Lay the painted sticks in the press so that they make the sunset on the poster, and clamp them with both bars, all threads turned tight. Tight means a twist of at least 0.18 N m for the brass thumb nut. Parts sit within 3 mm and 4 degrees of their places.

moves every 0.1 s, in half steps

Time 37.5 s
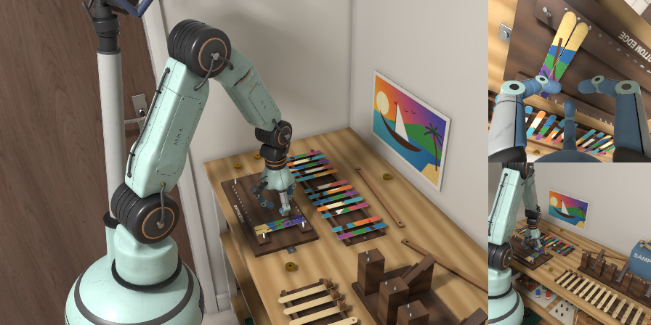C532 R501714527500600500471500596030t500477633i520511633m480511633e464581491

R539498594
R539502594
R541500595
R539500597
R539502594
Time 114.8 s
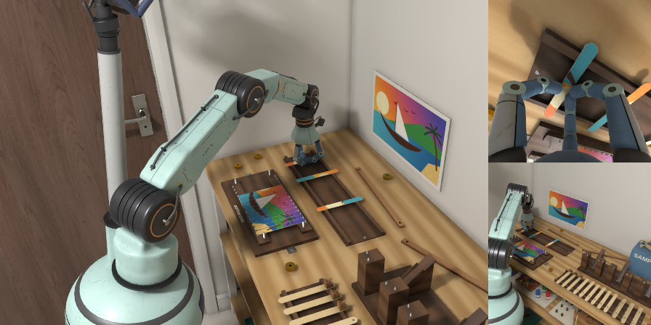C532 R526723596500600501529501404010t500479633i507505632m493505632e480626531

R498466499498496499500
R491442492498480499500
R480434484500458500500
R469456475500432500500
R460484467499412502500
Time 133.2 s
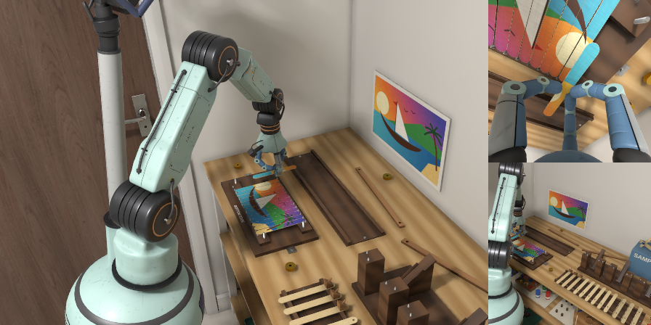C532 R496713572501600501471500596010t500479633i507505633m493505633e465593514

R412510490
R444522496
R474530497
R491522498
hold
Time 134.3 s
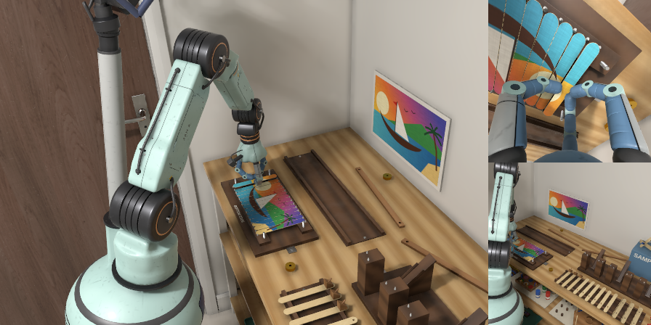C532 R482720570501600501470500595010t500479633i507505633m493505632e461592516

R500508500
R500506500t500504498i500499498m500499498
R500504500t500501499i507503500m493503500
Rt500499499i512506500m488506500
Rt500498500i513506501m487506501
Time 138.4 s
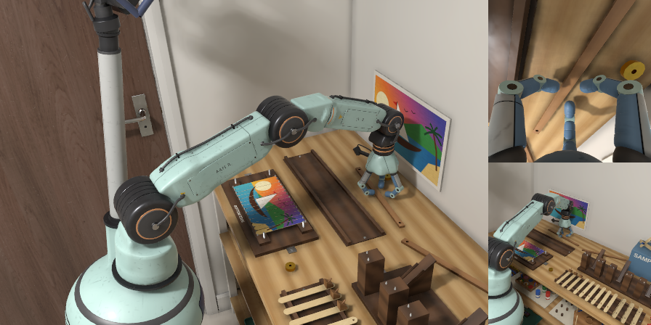C532 R577724545500600501598500520035t500475633i522513633m478513633e504636506

R500518500
R500510500
hold
Rt500506500i496498500m504498500
hold
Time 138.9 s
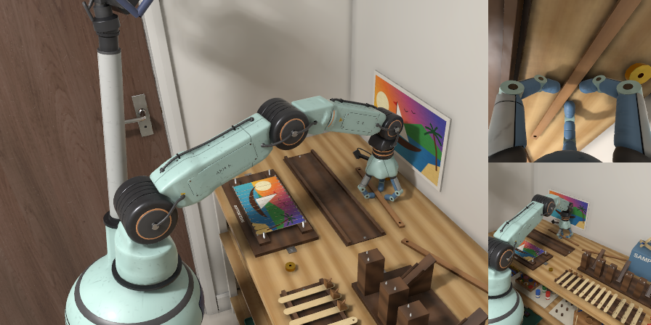C532 R577727545500600501598500520031t500477633i520512632m480512632e504637506

Ri496498500
Rt500503500i496498500m504498500
Rt500498500i496498500m504498500
Ri496497500m504497500
Ri496497500m499500500
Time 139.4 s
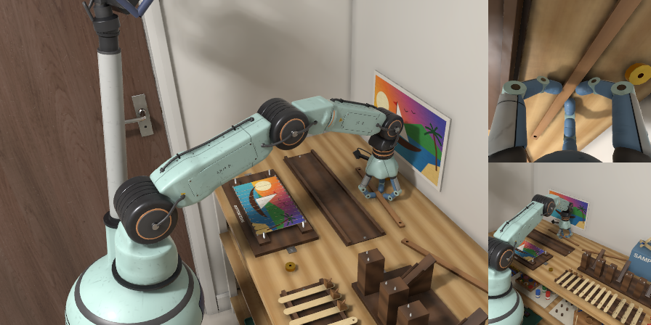C532 R577727545500600501598500520022t500478632i515509632m485509632e504637506

Ri496497500
R500502500i496497500
Ri496497500
Ri496497500
Ri498499500
Rt500503499i498498498m502498499
Rt500505498i497497497m505497498
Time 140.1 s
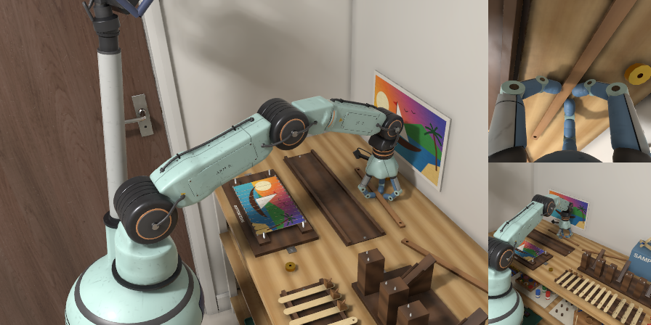C532 R577727545500600501598500520020t500478632i510507632m483509632e504637506

hold
hold
Rt500504499
Ri497496498
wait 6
Ri498495498m500499500
hold
hold
R500484500
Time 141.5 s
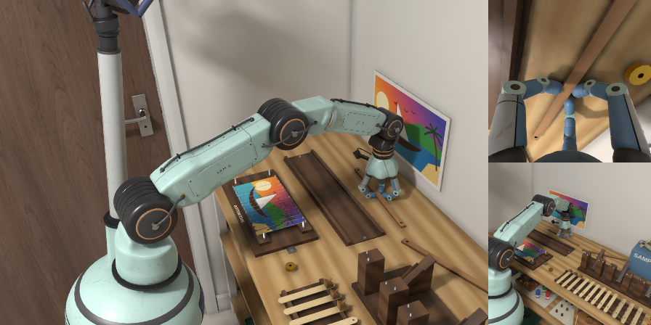C532 R577727545500600501598500520017t500479632i510507632m487508631e504637506

R500460500
R494432501
R483420499
R450436495
R415466493498498499500
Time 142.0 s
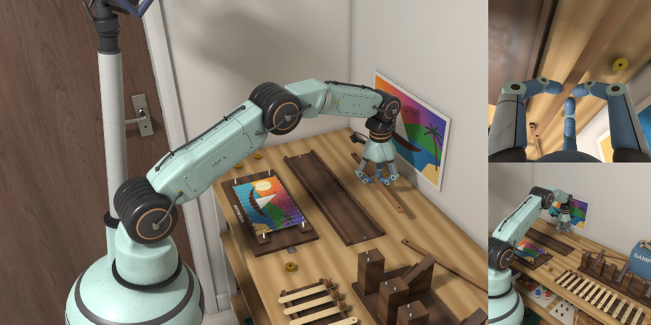C532 R572711545500600501598499520017t500479632i510507633m487508631e499622504

R395484492500496497500
R392494489
R392500489500498500500
R392502489500496500500
R391500488
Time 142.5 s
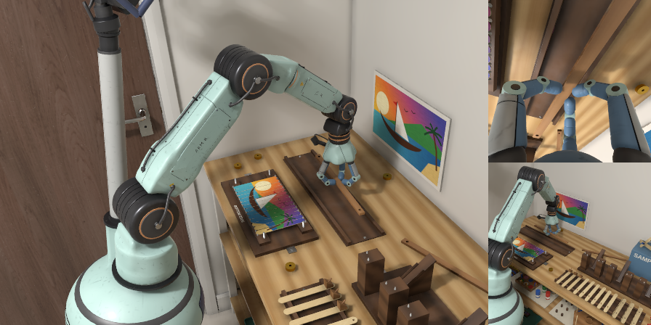C532 R543709542503600501597496523017t500479632i510507633m487508631e483598500

R392500489499498502500
R395500489499498502500
R395500489500496500500
R395498489t500504498i498494497m499499500
R392498489500498500500
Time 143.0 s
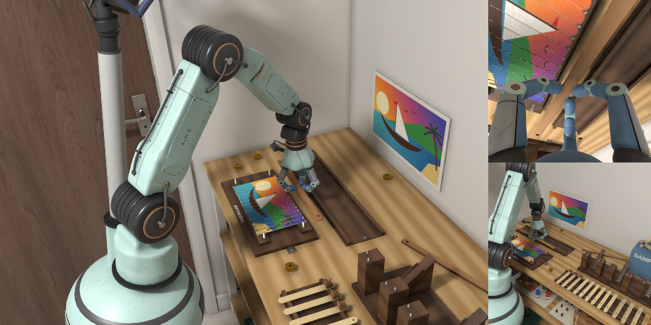C532 R516710540504600501597495525017t500479632i510507633m487508631e468585496

R394500491500496500500
R397500490
R398500489499498502500
R404502491499498502500
R425508493
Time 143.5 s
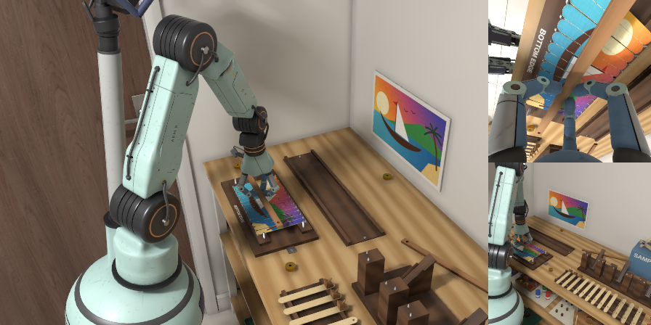C532 R485710537505600501596495528017t500479632i510507633m486508631e456577492

R453512495502498501500
R476510498
hold
R500502500499500502500
R503500500
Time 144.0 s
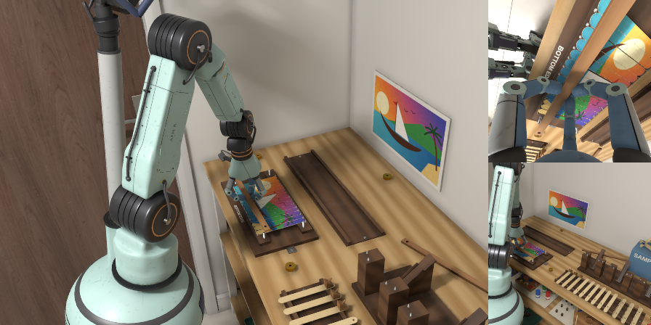C532 R479711536505600502596495529017t500479632i510507633m486508631e454577492

hold
R500500500
hold
hold
R500508500497502500500
R499514502494506498500
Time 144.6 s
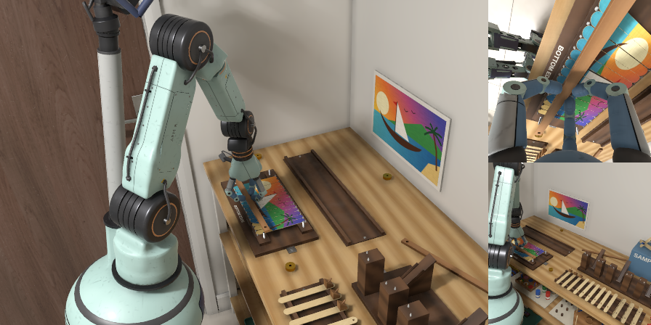C532 R479713536505600500596496527017t500479632i510507633m486508631e455577493

R500510503493508496500
R502504501494506498500
R500508500496504499500
R500512500
R500508500
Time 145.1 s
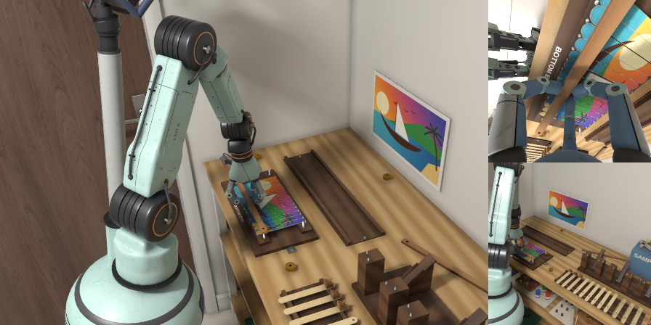C532 R479715537506600496597495524017t500479632i510507633m486508631e456579497

R500504500
hold
hold
Ri497495497m498498501
hold
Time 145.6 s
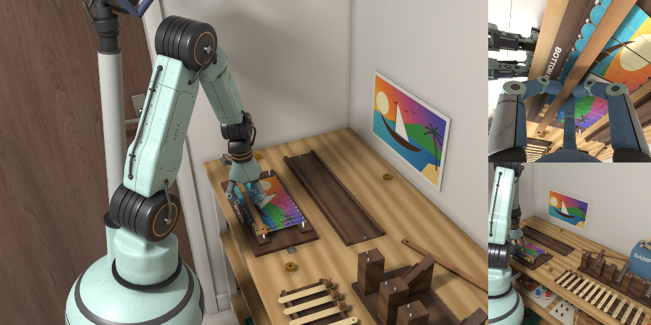C532 R479715537506600496597495524017t500479632i510507633m486508632e457579497

hold
R500502500
R500504500500498500500
R500506500i498495497m500499500
R500506500
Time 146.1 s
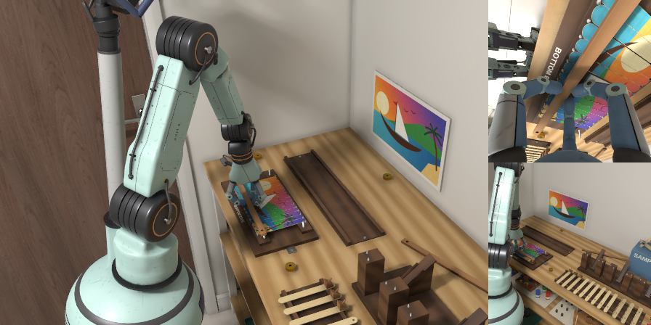C532 R479716537506600496597495524017t500479632i510507632m485508632e457580498

R500506500
R500508500
hold
hold
hold
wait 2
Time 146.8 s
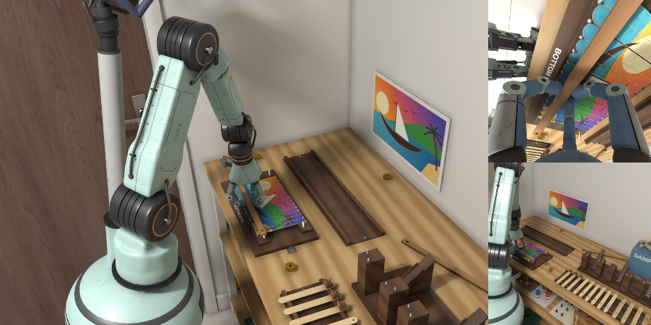C532 R479717537506600496597495524016t500479632i509507631m485508632e457580498

R498496499502496501500i500496500m500499499
R498492499504494501500
R498492499503494500500
hold
hold
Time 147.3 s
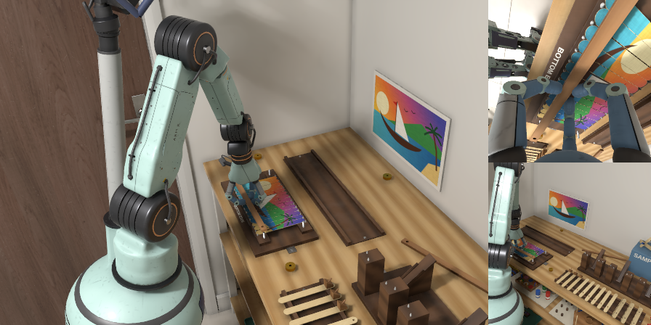C532 R478716536506600498596495528017t500479632i509507632m485508632e457579497

hold
hold
R502492501504500501500
R502484501507500504500
R502486501509500502500
R500496500507500501500
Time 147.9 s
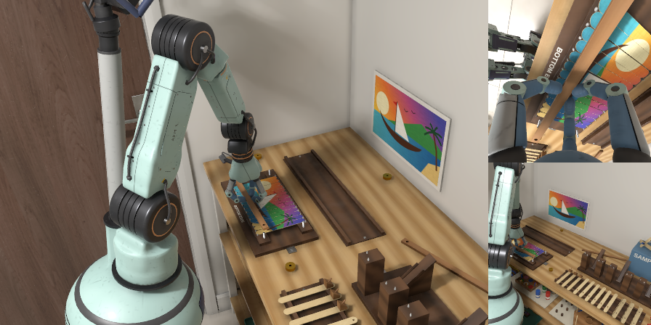C532 R479713537505600502596495528017t500479632i510507632m485508631e456578494

R500508500504500501500
R500514500
R500510500
hold
hold
Rm501498499
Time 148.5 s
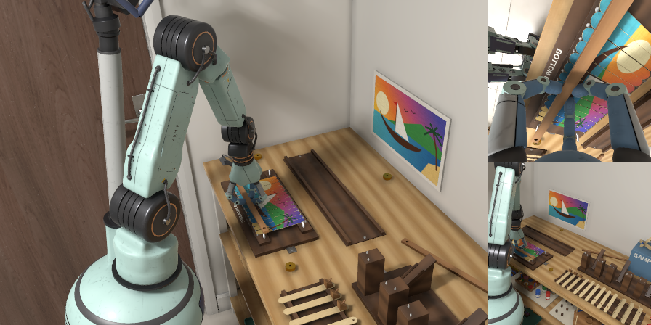C532 R479715537504600504596495527017t500479632i510507632m485508631e457578495

hold
hold
R500502500500502500500
R500504500500504500500
R500504500500504500500
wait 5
R501502498
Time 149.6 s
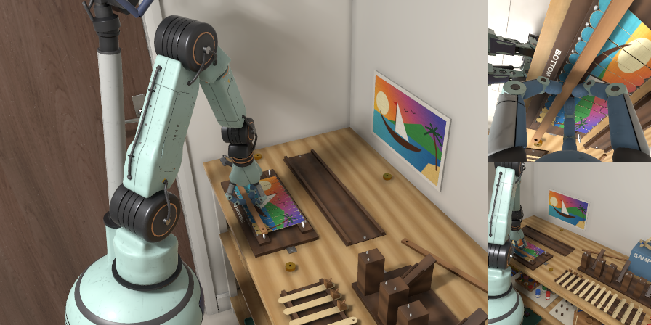C532 R479716537504600504597495525017t500479632i510507632m485508631e457579495

R501506498
R500508500
R499506502
R500506500
R500504500
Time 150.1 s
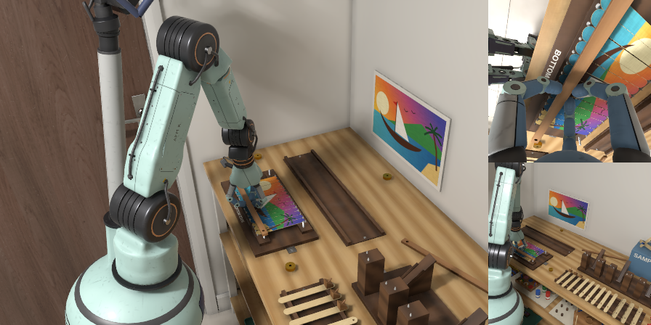C532 R479718537504600504597495525017t500479632i510507632m485508631e458580496

R500502500
hold
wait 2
R500504500
R500506500
R500506500
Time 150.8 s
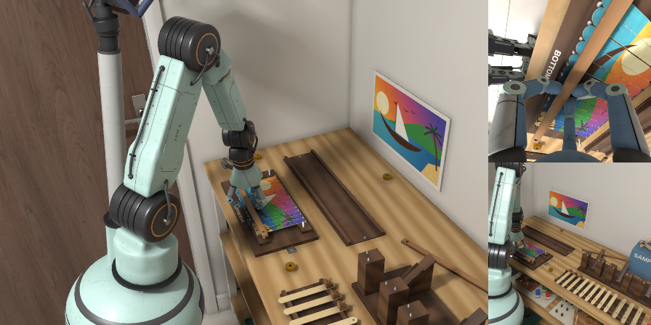C532 R479719537504600504597495525017t500479632i510507632m485508631e458580497

R500506500t500503499i500497499
Rt500501500i500499500m500499500
Rt500499500i501501500m499501500
Rt500497500i503502500m497502500
Rt500495500i505502500m495503500
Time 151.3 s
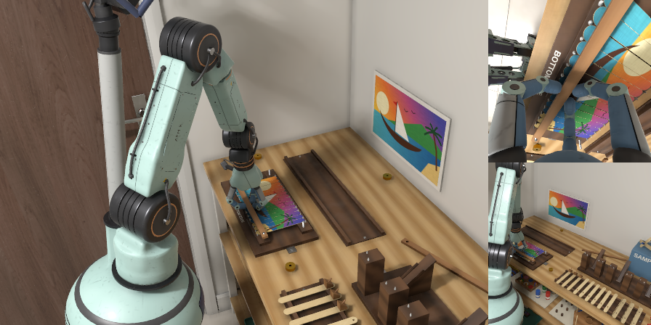C532 R479720537504600504597495525020t500477633i510508632m485509631e459581498

Rt500494500i512505500m494503501
Rt500499500i509504500m496502501
hold
hold
Rt500502499
hold
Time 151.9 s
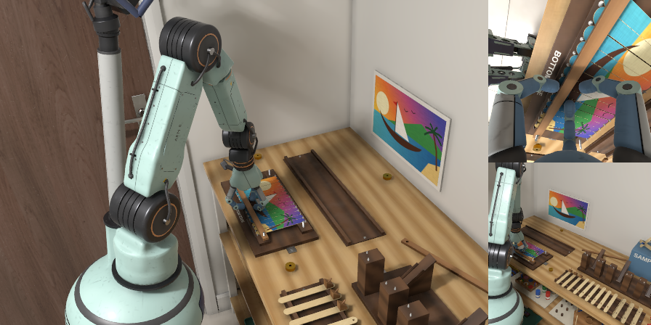C532 R479720537504600504597495525033t500474633i521512632m480512632e459580498

hold
hold
R500480500t500499500i501500500m499501500
R500456500
R500428500m499501500
R501410498
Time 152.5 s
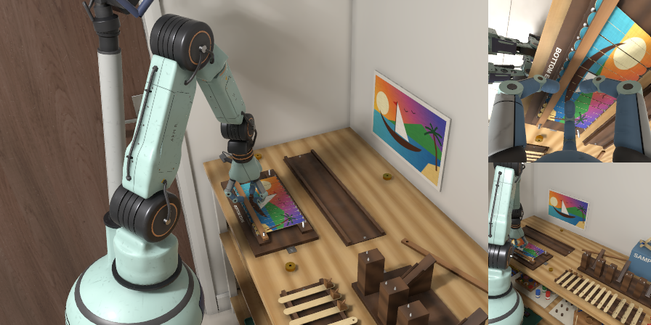C532 R479710537505600504597495525034t500475632i522512632m479513632e454576491

R507400495
R518406491
R547436474500496500500
R574472457500494500500
R590490450498492499500
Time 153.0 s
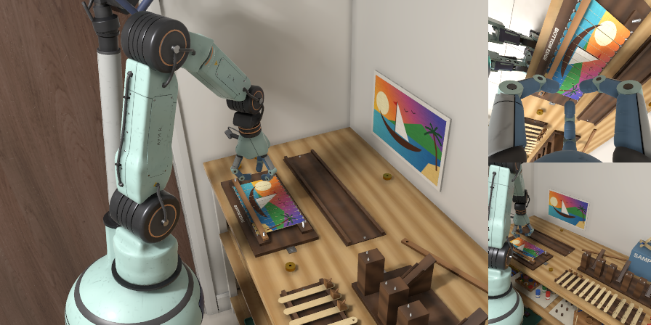C532 R488691531504600505596494528034t500475632i522512632m478513632e446571477

R594498448500492497500
R593502447500492497500
R594502445498492499500
R594502445498492499500
R593502447498492496500
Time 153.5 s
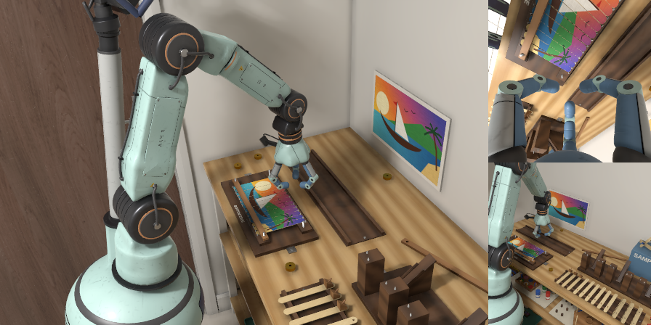C532 R514690517504600506593494535034t500475632i522512632m478513632e453573478

R593502447498492496500
R592502448500492497500
R592502448500492497500
R593502447500492497500
R593502447498492496500
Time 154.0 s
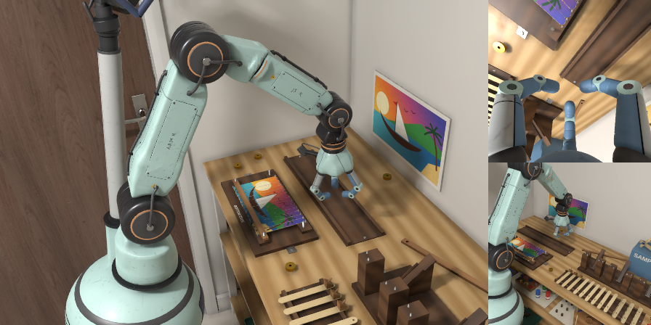C532 R539690502506600506590492542034t500475632i522512632m478513632e467579478

R593502447498492496500
R593502447500492497500
R593502447500492497500
R590500447500492497500
R590500447500492497500
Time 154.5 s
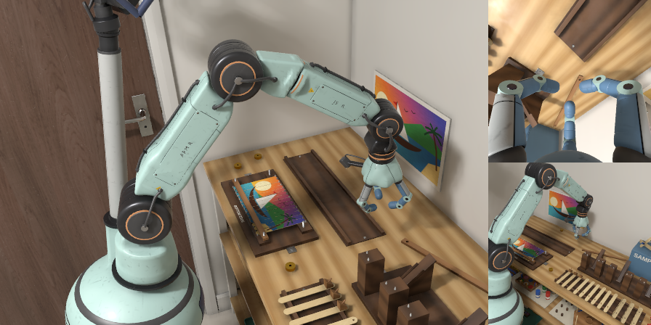C532 R564690487507600506586491550034t500475632i522512632m478513632e483589475

R592502448500492497500
R593502447498492496500
R592502448498492496500
R593502447501492496500
R593504447500492497500
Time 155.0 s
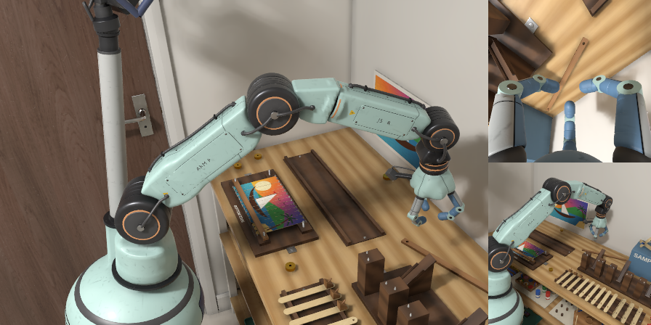C532 R589690473508599507582490556034t500475632i522512632m478513632e500608469

R590512450500492497500
R566546464500494497500
R538580479500496497500
R516596493
R506594499
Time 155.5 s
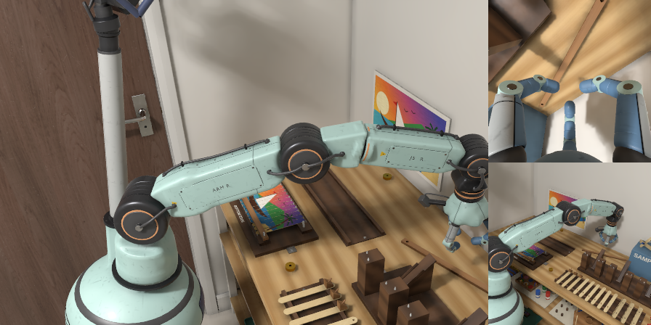C532 R604705464508599507579489560034t500475632i522512632m478513632e513633463

R500578500
R499554502
R499528502
hold
R500500500
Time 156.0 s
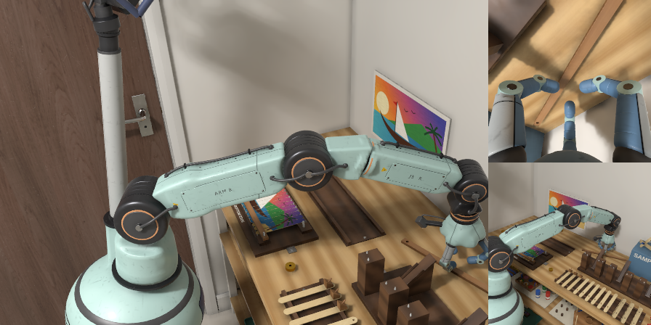C532 R604718464509599507579489560034t500475632i522512632m478513632e514637464

hold
hold
R501512498
R500524497
R500532497
R500534497
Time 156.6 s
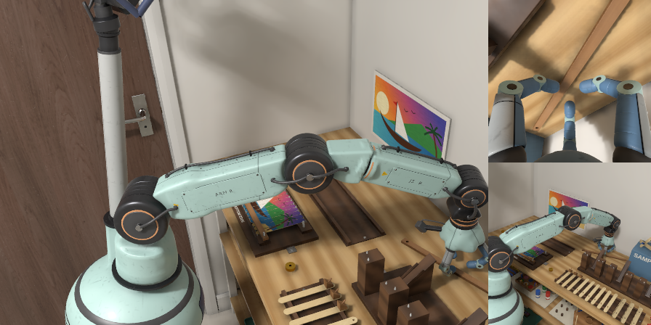C532 R604721464509599507579489560034t500475632i522512632m478513632e515639463

R500528500497500500500
R500518500
hold
Rt500500501
Rt500504501i496498500m504497500
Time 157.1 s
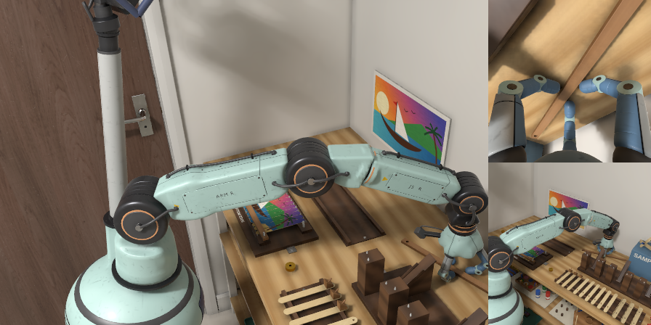C532 R604726463509599505579490560034t500476631i522512632m478513632e515641464

hold
Ri496498500
R502504501t500502501i496498500m504498500
Rt500502501i496498500m504498500
Rt500498501i496497500m504498500
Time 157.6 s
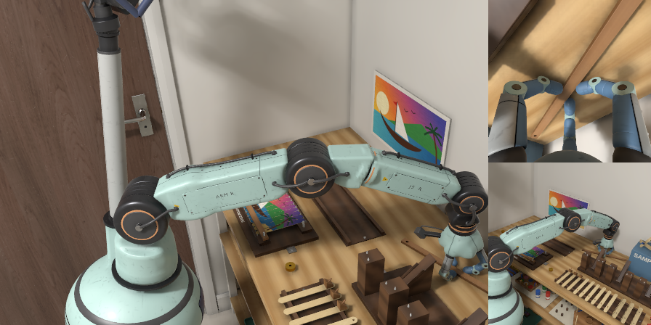C532 R604726463509599505579490560022t500480632i516510633m484510633e515642464

Rt500497501i496497500m504497500
Ri496497500m504497500
Ri496497500m500499500
Ri495497499
Ri495497499
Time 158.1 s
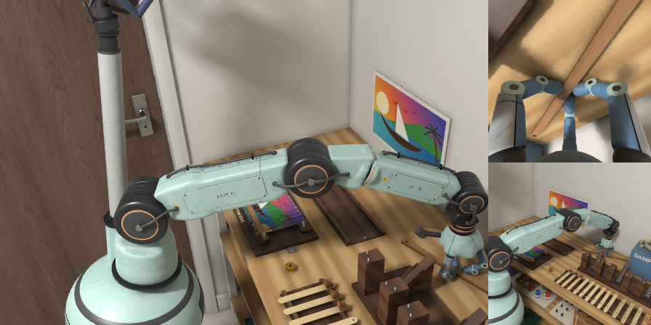C532 R604726464509599505579490561018t500478631i511507633m486508633e515642464

Ri495496499
Ri495496499
Ri498497499
Rt500502500i498497497m503498498
Rt500504499i496496496m505497497
hold
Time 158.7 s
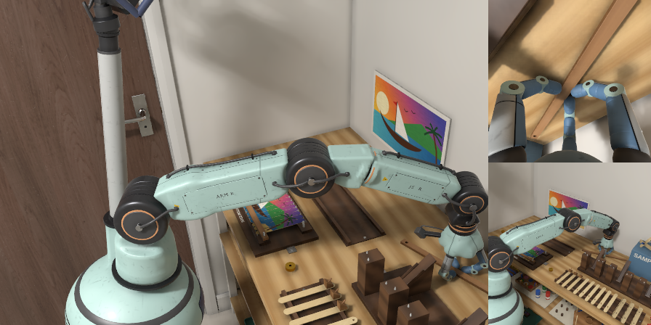C532 R604726464509599505579490560015t500478631i508506633m487507632e515642464

hold
hold
hold
hold
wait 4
R500486500
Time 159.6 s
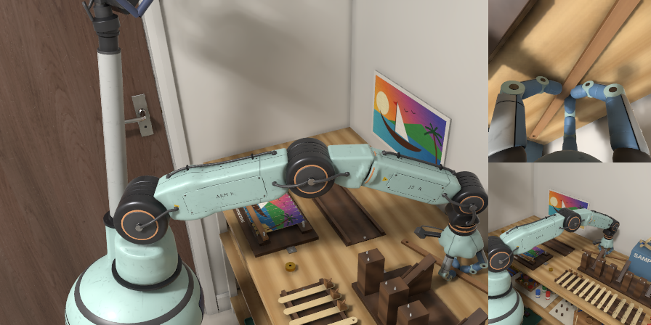C532 R604726464508599505579490560013t500478632i507506632m489507631e515642464

R500464500
R500434500
R499414502
R490406510
R475414521500500500500
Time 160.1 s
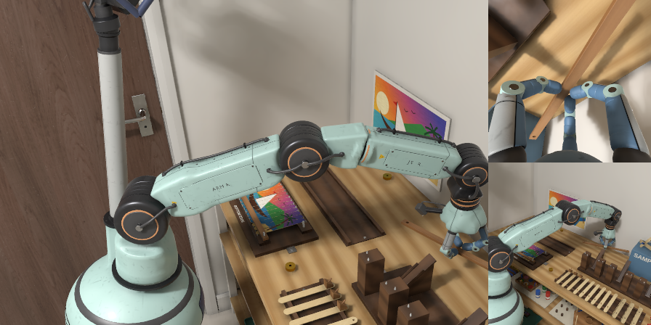C532 R603706465509599506579489560013t500478632i506506632m490506631e512631464

R451442540
R430478557500500500500
R418494565498502499500
R417498566
R418500565500506500500
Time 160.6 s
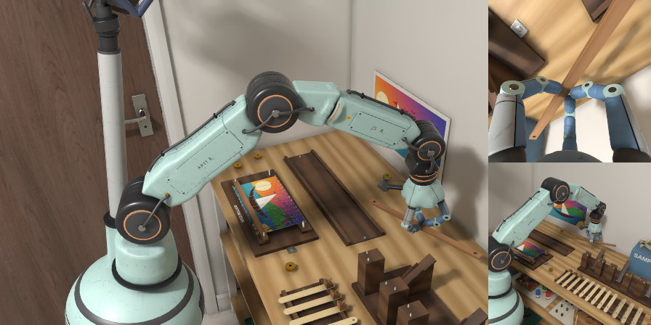C532 R583701481511599505580488559013t500478632i506506632m490506631e499606472

R420500566502508501500
R420500566500510503500
R419500568500510503500
R420500566502510501500
R418500565502510501500
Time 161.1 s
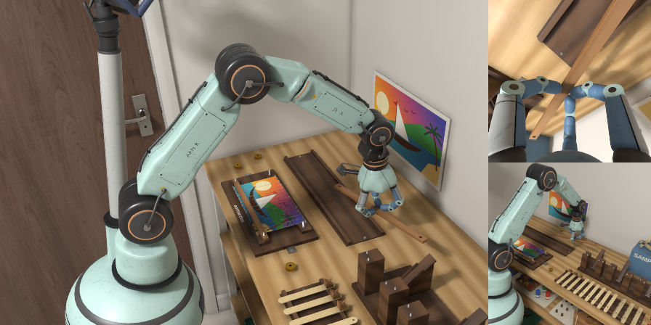C532 R561701499511599505585488551012t500478632i506506632m490506631e485592480

R420498563500510500500
R420498566500510500500
R419500568502510501500
R421500565502510501500
R421500565502510501500
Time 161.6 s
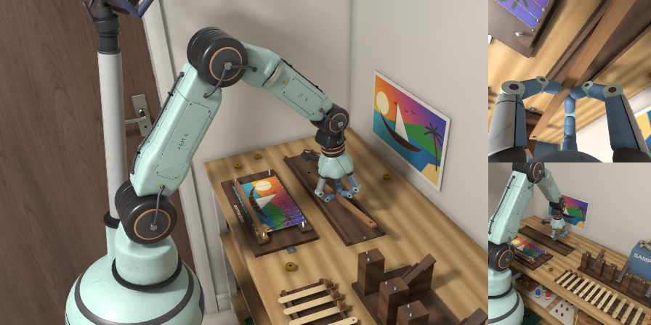C532 R539701518512599504590487542012t500478632i506506632m490506631e473584485

R421500565502510501500
R420498566500512500500
R420500566500512500500
R420500566502510501500
R421504565502510501500
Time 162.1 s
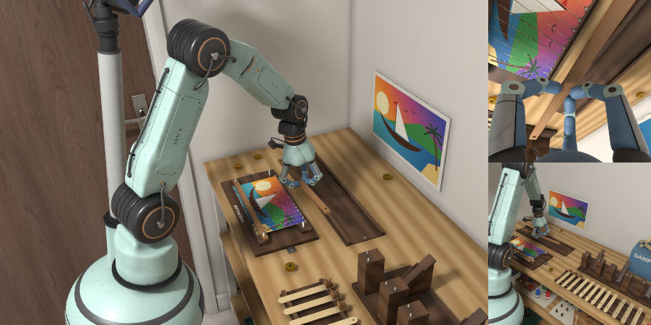C532 R517701536513599503593487533012t500478632i506506632m490506631e464580490

R430520557502510501500
R444536547503508503500
R467544527
R487544510
R499528502
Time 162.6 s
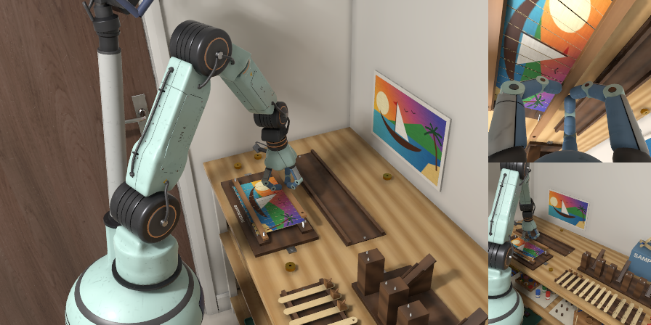C532 R506711544512599503595487528012t500478632i506506632m490506631e464583497

R500508500500500500500
R500500500
hold
hold
R502508504502500501500
R502516507504500501500
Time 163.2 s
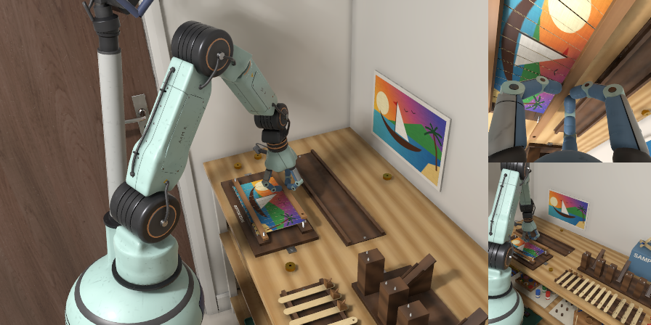C532 R507712545512599504595487528012t500478632i506506632m490506631e465584498

R502518504504500501500
R502512501
R500506500
hold
hold
